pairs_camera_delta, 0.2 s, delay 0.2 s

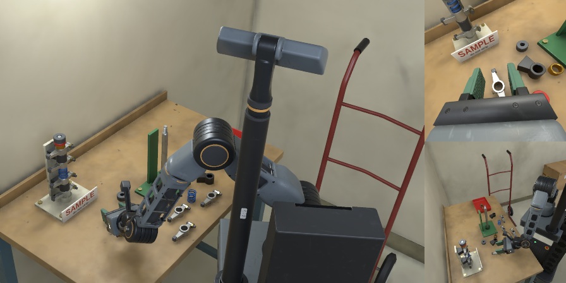R -289 208 1599, -53 -14 83, 83 -27 49, 46. Base. Camera 1202, 8 -80 -59

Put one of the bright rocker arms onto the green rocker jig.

position x=-1 y=+14 z=+11 rotation rx=+0.0 ry=+0.0 rz=+0.1 | base forward=+0 left=+0 turn_left=+0.0
